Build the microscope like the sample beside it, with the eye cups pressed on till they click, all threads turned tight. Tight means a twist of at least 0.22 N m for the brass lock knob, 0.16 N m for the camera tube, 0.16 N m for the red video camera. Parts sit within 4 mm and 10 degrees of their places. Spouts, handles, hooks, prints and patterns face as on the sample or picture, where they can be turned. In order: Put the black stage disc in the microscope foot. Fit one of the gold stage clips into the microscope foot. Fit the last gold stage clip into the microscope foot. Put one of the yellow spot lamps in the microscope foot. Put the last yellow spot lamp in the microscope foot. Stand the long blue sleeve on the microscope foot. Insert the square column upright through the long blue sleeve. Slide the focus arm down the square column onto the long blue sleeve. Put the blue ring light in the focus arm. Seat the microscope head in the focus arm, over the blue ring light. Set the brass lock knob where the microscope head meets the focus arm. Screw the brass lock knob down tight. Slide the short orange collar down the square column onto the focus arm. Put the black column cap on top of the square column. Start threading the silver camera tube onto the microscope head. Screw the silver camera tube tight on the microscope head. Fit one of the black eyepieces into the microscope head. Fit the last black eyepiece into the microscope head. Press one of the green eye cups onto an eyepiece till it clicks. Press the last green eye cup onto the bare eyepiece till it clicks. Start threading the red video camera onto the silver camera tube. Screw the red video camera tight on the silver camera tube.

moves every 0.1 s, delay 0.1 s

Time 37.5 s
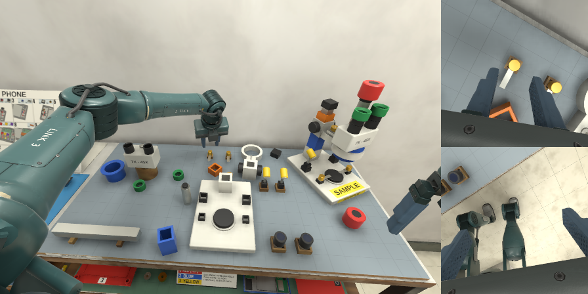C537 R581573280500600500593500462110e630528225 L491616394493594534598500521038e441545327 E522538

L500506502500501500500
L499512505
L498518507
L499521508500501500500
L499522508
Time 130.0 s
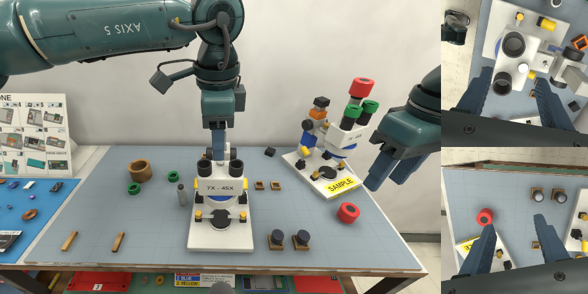C537 R571566302500600500403500474046e628530259 L498560321501600503489498599047e425512298 E500538

L469508491499466499500e470496488
L469513491499465499500
L470516491499466499500
L470516491499466499500
L469515491499466500500
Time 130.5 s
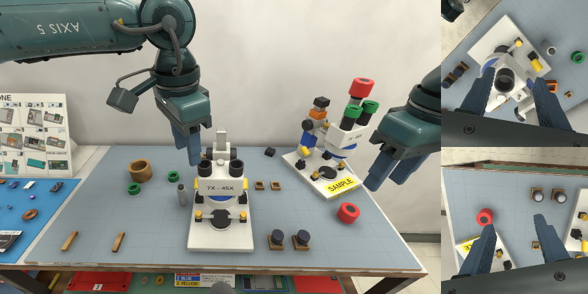C537 R571566302500600500403500474046e628530259 L482565317501600502434499575047e408513292 E500538

L469515491499466500500
L469516491500466499500
L469516491500466499500e474503481
L470515491499466500500
L470515491499466500500
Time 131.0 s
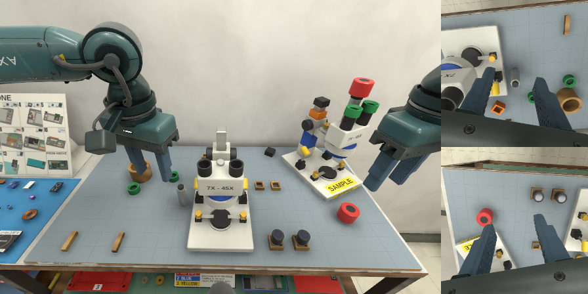C537 R571566302500600500403500474046e629530259 L466574312501600502402501522047e394515282 E500538

L470516491499466500500
L469516491500466499500
L469515491500466500500
L469515491499466500500
L470515491499466500500e480511475
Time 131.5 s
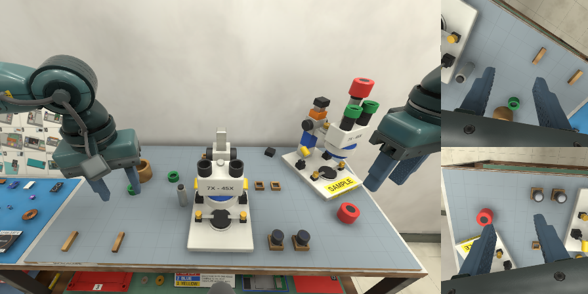C537 R571566302500600500403500474046e629530259 L450582307500600501408501460047e381522271 E500538

L470515491500466500500
L473514492500469500500
L477512493499474500500
L483509495499481500500
L489506497500487500500
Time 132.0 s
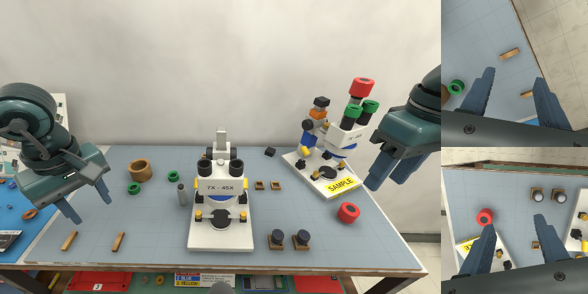C537 R571566302500600500403500474046e628530259 L435589303500600500443500418047e373528259 E500538

L494503499
L498501500500498500500
hold
hold
hold
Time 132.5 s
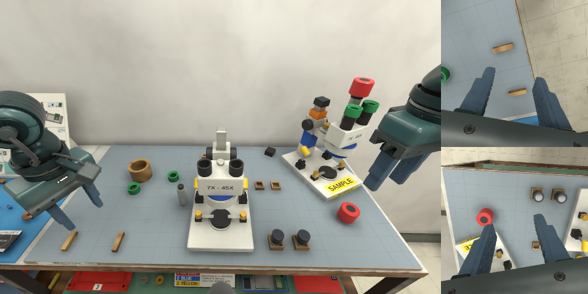C537 R571566302500600500403500474046e628530259 L433590302500600500450500413047e373529258 E500538

B500500507
B500500518
B500500532
B500500545
B500500555
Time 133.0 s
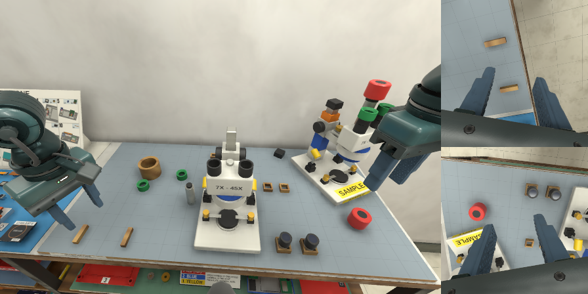C537 R571566302500600500403500474046e628530259 L433590302500600500450500413047e372529258 E500538

B500500564
B500500570
B500500575
B500500576
B500500576
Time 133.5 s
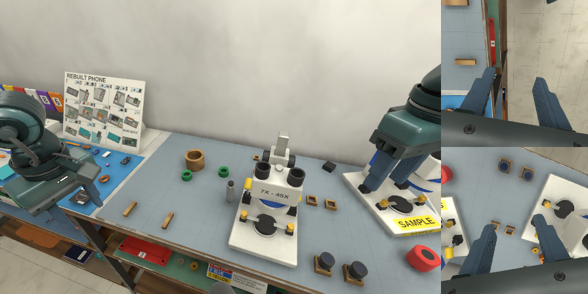C537 R571566302500600500403500474046e628530259 L433590302501600500450501413047e373529258 E500538

B500500574
B500500568
B500500560
B500500550
B500500539
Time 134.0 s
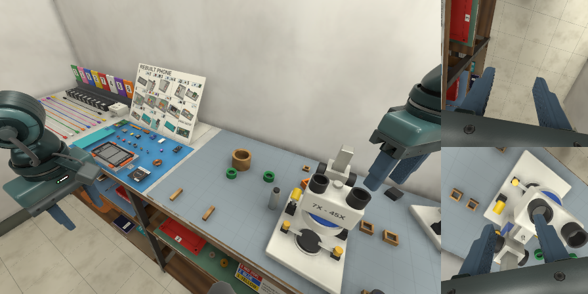C537 R571566302500600500403500474046e628530259 L433590302501600500450501413047e373529258 E500538

B500500527
B500500513
hold
hold
B500500500 E496500
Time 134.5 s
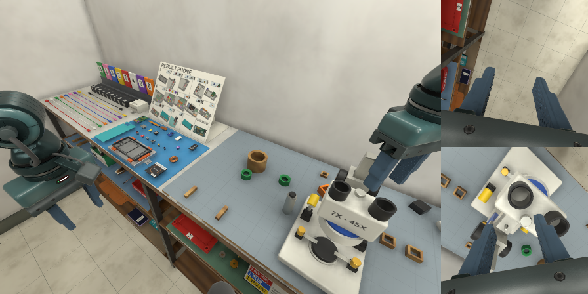C537 R571566302500600500403500474046e628530259 L433590302500600500450501413047e372529258 E500538

E477500
E446500
E412500
E387500
E378500
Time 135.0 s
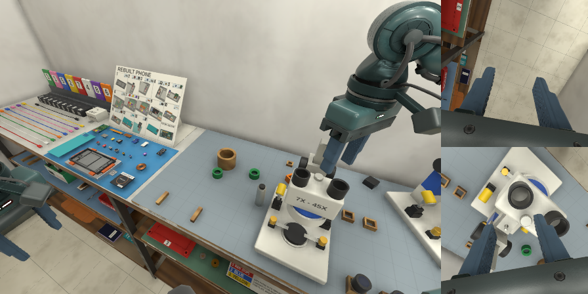C537 R545566319500600500416500446046e612530295 L413590279500600500478500402047e368529218 E483538

E388500
E415500
hold
hold
hold
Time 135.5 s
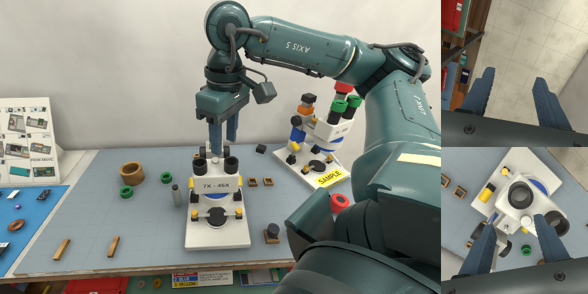C537 R502566329500600500445500416046e573530335 L398590238500600500520500402047e383529164 E459538

hold
hold
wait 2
R500490500
R500479501500501500500
R499466503499503499500
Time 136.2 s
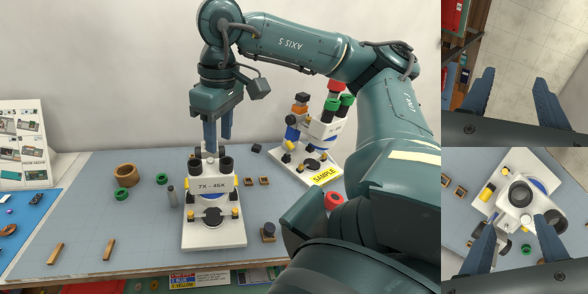C537 R501561329500600500445500416046e572529335 L398590237500600500521500402047e383529163 E458538

R499457505498505499500
R498454513498507499500e488478499
R498458522497510499500e489474496
R496475534496514498500e489479497
R495495544496517497500e488488500
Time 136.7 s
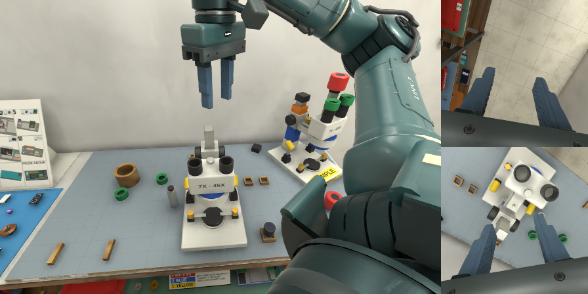C537 R500541339502600494432497426046e566518335 L398590237500600501521500402047e383529163 E458538

R495516547496517496500e489493501
R495530546496516496500e490495501
R495539540497514497500e490502504
R496546535498512497500e490510507
R497552529498510498500e492515508
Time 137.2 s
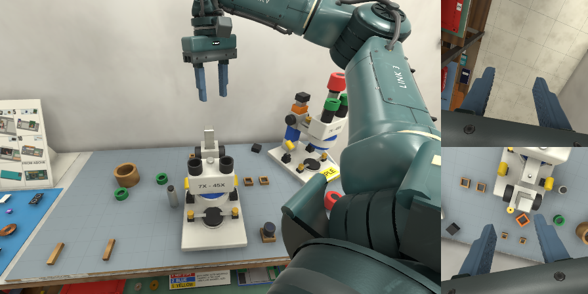C537 R497556360505599486415497448046e560518337 L398590237500600501521501402047e383529163 E458538

R498554524499508498500
R498555519499507498500
R498556514499506498500
R499557511499506499500
R499557509500505499500
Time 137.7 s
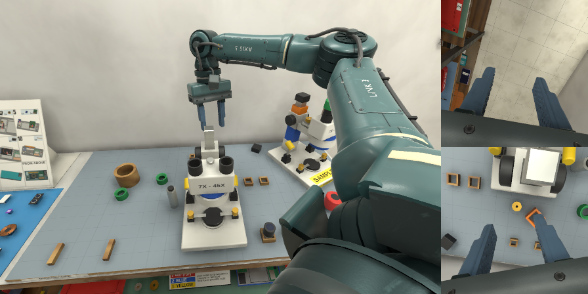C537 R496585370507598482409499460046e555528340 L398590237500600501521500402047e383529163 E458538

R500557507500504499500
R499555504500503499500
R500551503500502500500
R500545502500502500500
R500534500
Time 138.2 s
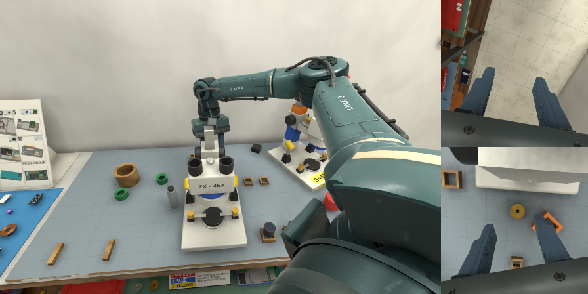C537 R496613372507598481406500465046e551539343 L398590237500600501521500402047e383529163 E458538

R500521500
R500509500
R500503500500500500500
hold
hold
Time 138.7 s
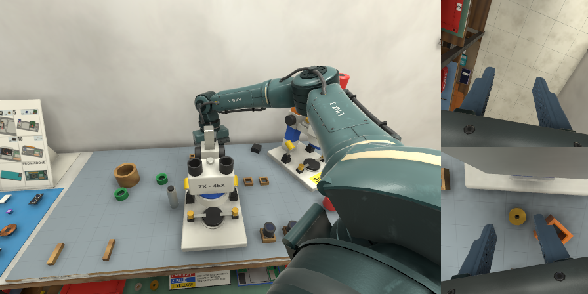C537 R496619372507598481406500465046e550541343 L398590237500600501521500402047e383529163 E458538

R499508498
R499517496
R500524495
R501525495
R501520495
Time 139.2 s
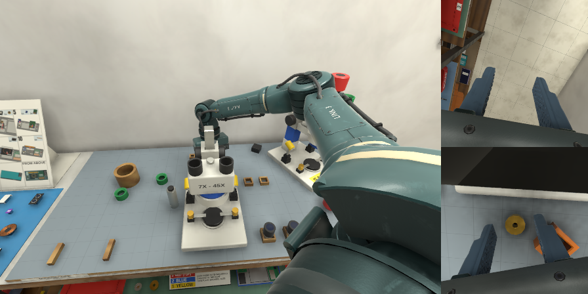C537 R496628371508598481406500465046e549545343 L398590237500600500521500402047e383529163 E458538

R501514497
R500507499
hold
hold
R500501500500500500470
hold
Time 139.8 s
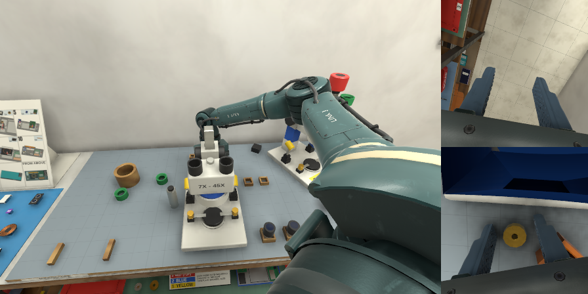C537 R496631370507598481406500465045e548546343 L398590237500600501521501402047e383529163 E458538

hold
hold
hold
hold
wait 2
R501494501
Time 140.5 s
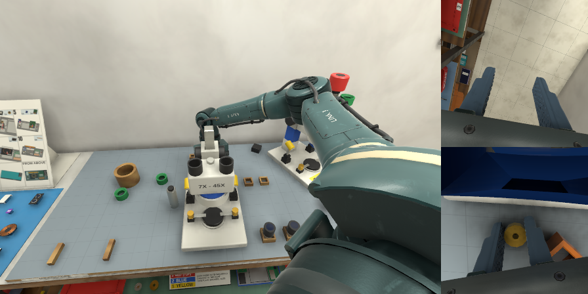C537 R496631370507598481406500465024e548546343 L398590237500600501521500402047e383529163 E458538

R501486502
R499479503
R498476503e502488499
R498474504e502486499
R498471504500499500500
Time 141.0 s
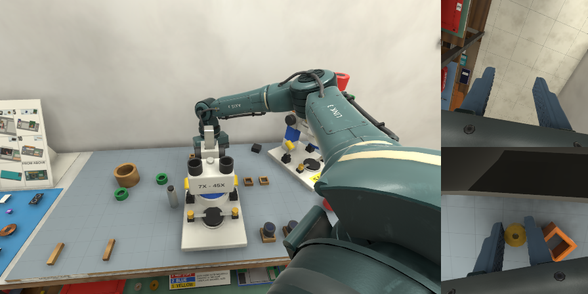C537 R496621371507598481406500465024e550541343 L398590237500600500521500402047e383529163 E458538

R499463503500497501500
R499454502500494501500
R499447501500493502500
R499445501500492502500
R500444500500491502500
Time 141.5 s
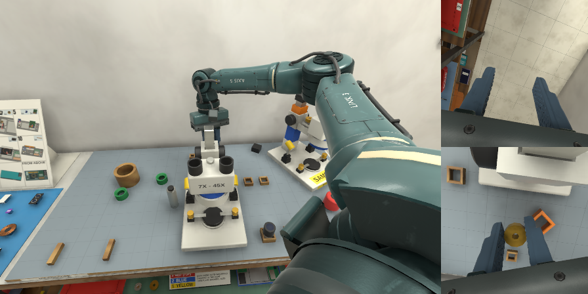C537 R495596372506598482410497456024e553533342 L398590237500600501521500402047e383529163 E458538

R500443500501490502500
R500444499501487502500e501478495
R500446497501482503500
R500452492502475504500
R500462489502469505500
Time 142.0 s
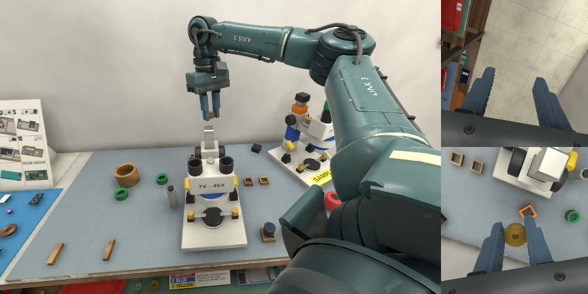C537 R495568371505599486428494431024e555523339 L398590237500600500521500402047e383529163 E458538

R500475487502467505500
R500485486503466505500
R500493486503466505500
R500497486503466504500
R500498486503466503500e511501497
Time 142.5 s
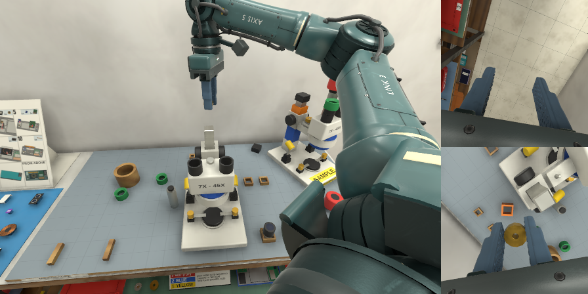C537 R495560363502600495482495402024e560522338 L398590237500600500521500402047e383529163 E458538

R500498485504465503500e510499497
R500497485504466502500
R500498485504466501500
R500498485504466501500
R500498485504466501500
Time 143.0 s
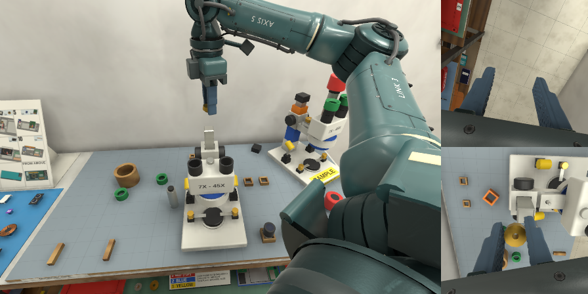C537 R495559355500600503545503411024e565523336 L398590237500600501521500402047e383529163 E458538

R500497485504466500500
R500498486504466499500
R500499486505466498500e506498497
R500501486505466498500
R500505486505466498500
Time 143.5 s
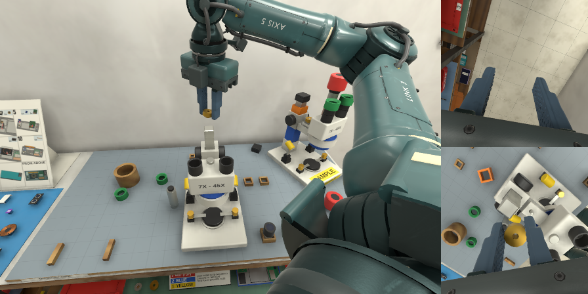C537 R495558348497599511589508455024e568524335 L398590237500600500521500402047e383529163 E458538

R501511488505466497500
R500518489506466496500
R500525490506467496500
R500532493506470496500
R500535496505474496500
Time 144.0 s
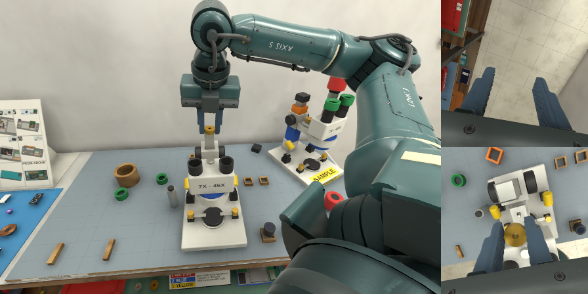C537 R495569342494598519599503514024e572529335 L398590237500600501521500402047e383529163 E458538

R500530498503482497500e506506499
R500520499502489499500e503505499
R500509500e502502499
R500503500500499500500e500501500
hold
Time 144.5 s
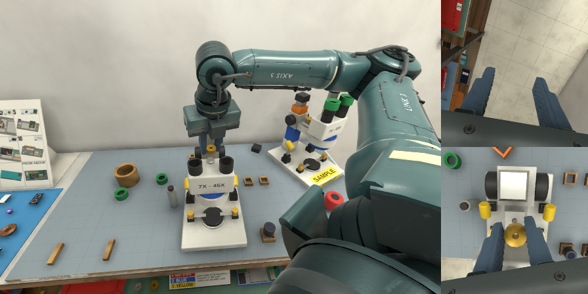C537 R495578342493597522595500533024e573531335 L398590237500600500521500402047e383529163 E458538

hold
R500506501501500499500
R499512501
R498514501
R499513501
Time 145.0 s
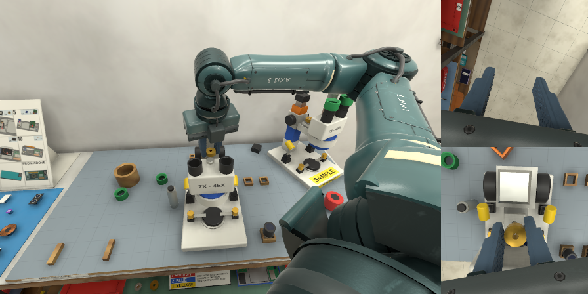C537 R495582342494597522595498533024e572532336 L398590237500600500521500402047e383529163 E458538

R500511500501500500500
R500509500
R500508500
R500507500
R500504500
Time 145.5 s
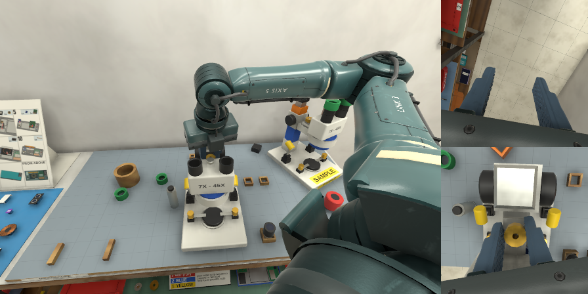C537 R495587342494597523595498533024e572534336 L398590237500600500521500402047e383529163 E458538

hold
hold
R500501500499500500510
R500501500499500500506
hold
hold
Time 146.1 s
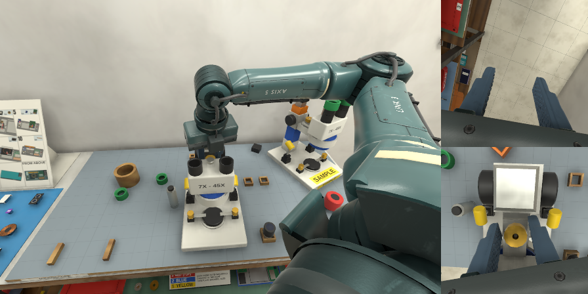C537 R495587342494597523595498533030e572534336 L398590237500600500521500402047e383529163 E458538

R501500499499500499500
R501500499498500499500
R500500499495500498500
R500499498492500497500
R501499498491500497500
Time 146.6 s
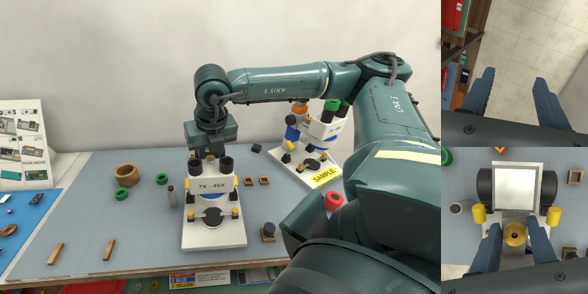C537 R495588342496598517595498533030e571534337 L398590237500600501521500402047e383529163 E458538

R501499498491501497500
R501500498492501498500
R500500499495500498500
R500500499497500499500
hold
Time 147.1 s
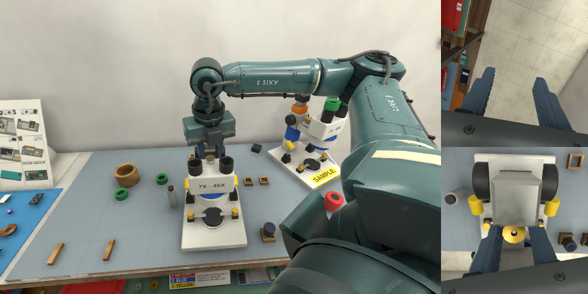C537 R495587341501600504595498532030e569533337 L398590237500600501521500402047e383529163 E458538

R500500500500500500500
R500500501500500500486
hold
R500500500
hold
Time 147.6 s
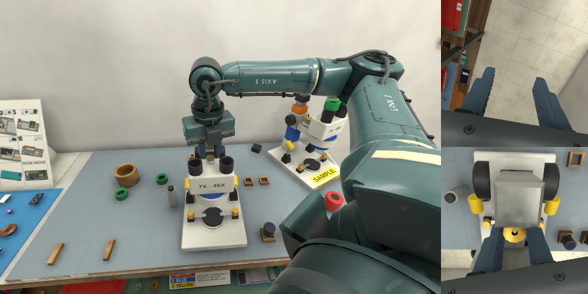C537 R495587341501600503595498532025e569534337 L398590237500600501521500402047e383529163 E458538

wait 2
R500501500500502500500
R500501500500511500500
R500501500501523501500
R500501500501537501500e501498500
R500501500500548502500
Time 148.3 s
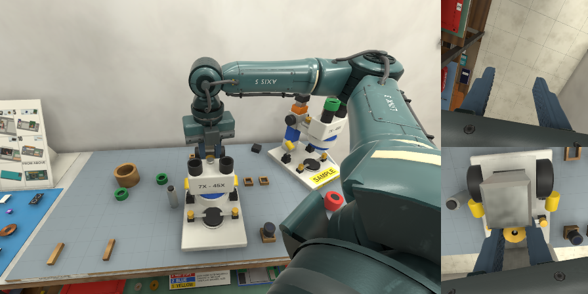C537 R495587341501600504600499510024e569533337 L398590237500600501521500402047e383529163 E458538

R500501500500553502500e502496499
R500502500500555502500
R500501500500555502500
R500501500501555502500
R500501501501555502500
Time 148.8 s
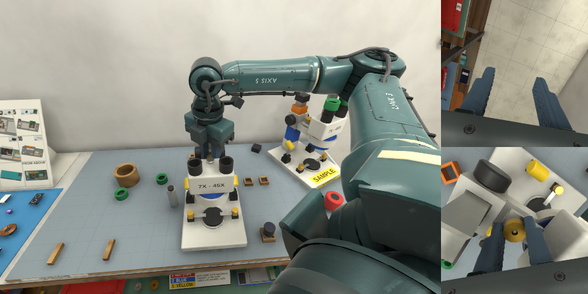C537 R495587341501600503564502423024e569533337 L398590237500600500521500402047e383529163 E458538

R500501501501556502500e501496499
R500501501501556502500
R500501501501553502500
R500501501501540502500
R500501501501527501500
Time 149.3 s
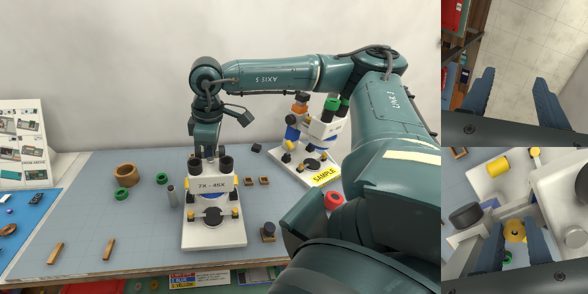C537 R495587341501600503472503404024e569532337 L398589237500600501521500402047e383529163 E458538

R500501501501520501500
R500501501501518500500
R500501502501518500500
R500501502501521500500
R500501502501533501500e499497500
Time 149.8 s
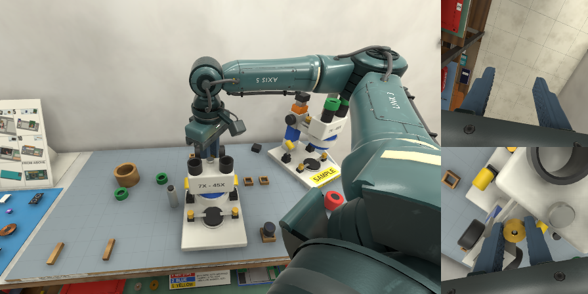C537 R495587341500600503439502421024e569532337 L398589237500600501521501402047e383529163 E458538

R500501502501547501500
R500501502501554502500
R500501502501552501500
R500501502501540501500e498498500
R500501502501527500500
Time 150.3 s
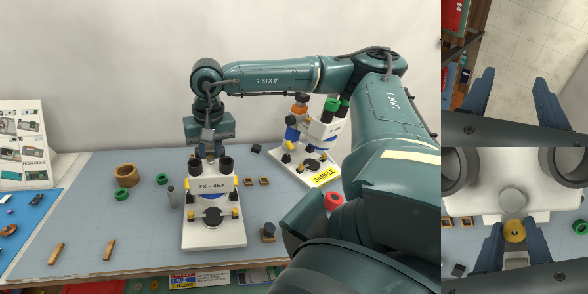C537 R495588341500600503400501492024e569532337 L398590237500600501521501402047e383530163 E458538

R500501502501519500500
R501501502501518500500
R501501502501518500500
R501501502501518500500
R501501502501522501500
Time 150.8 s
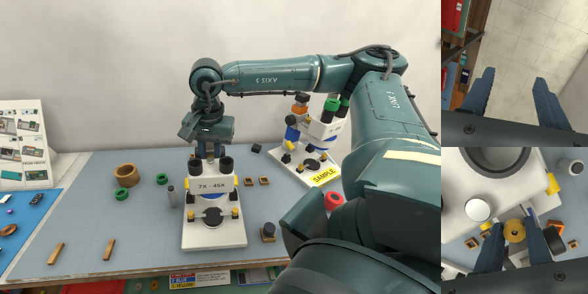C537 R495588341500600503404500528024e569531337 L398590237500600501521501402047e383529163 E458538

R501501502501524501500e500497499
R501501502500516500500
hold
R501501502501501500500
hold
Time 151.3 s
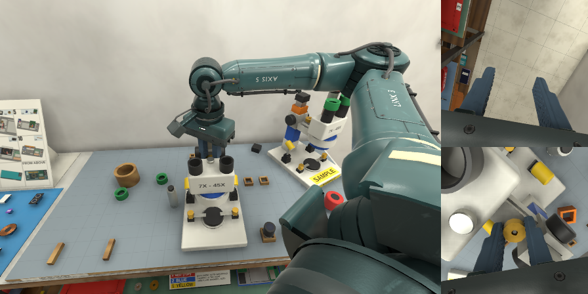C537 R495587341500600503414499552024e569530337 L398590237500600501521500402047e383529163 E458538

hold
R500500500500500500500
hold
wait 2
R500500501500500500510
R500500501500500500506
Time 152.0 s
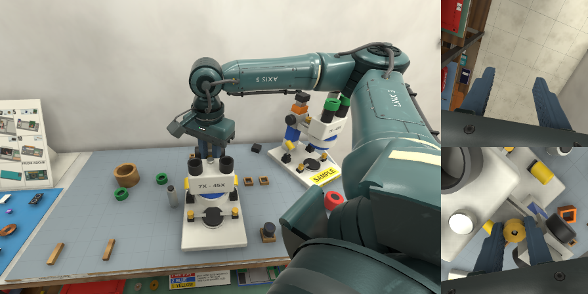C537 R495587340500600503415498552024e569530337 L398590237500600501521500402047e383529163 E458538

hold
hold
R500500499500499500500
R500494500500494500500
R500487500500487499500
R500488501500477499500
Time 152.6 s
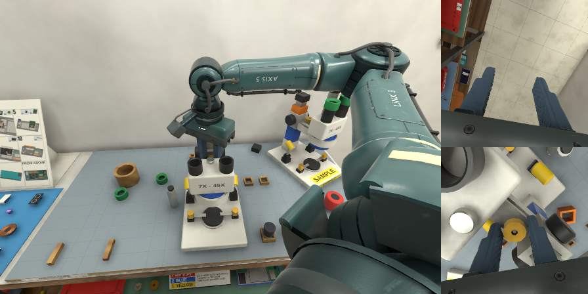C537 R495586341500600503412499547030e569530337 L398590237500600500521500402047e383529163 E458538

R500495500500467499500
R500500500500458498500
R500501500500452498500e499499500
R500500500500450498500
R500499500500450498500
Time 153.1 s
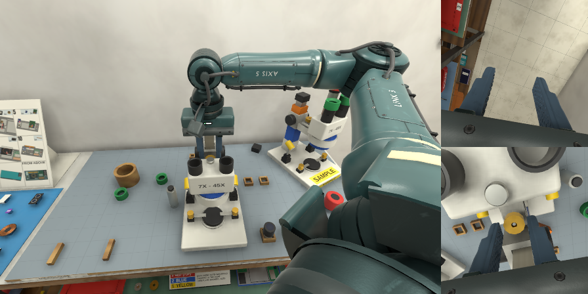C537 R495583341501600504402501479030e569530337 L398590237500600500521500402047e383529163 E458538

R500500500499449498500
R500500500499448498500
R500501500500449498500e501500500
R500500500500449498500
R500500500500449498500
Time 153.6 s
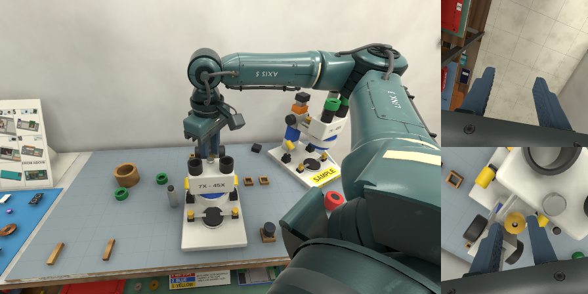C537 R495584341501600504459504409030e569531337 L398590237500600501521501402047e383529163 E458538

R500500500499449498500
R500500500499449498500e501500500
R500500500500449498500
R500500499500449499500
R500500500499449498500
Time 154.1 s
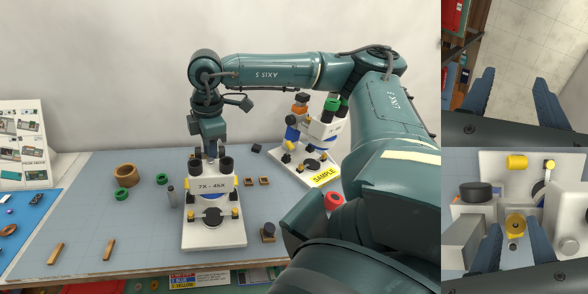C537 R495584341501600504549503413030e569532337 L398590237500600501521500402047e383529163 E458538

R500500500499449498500e500500500
R500500500500449498500
R500500500500448498500
R500500500500449498500
R500500500500453499500e500498499
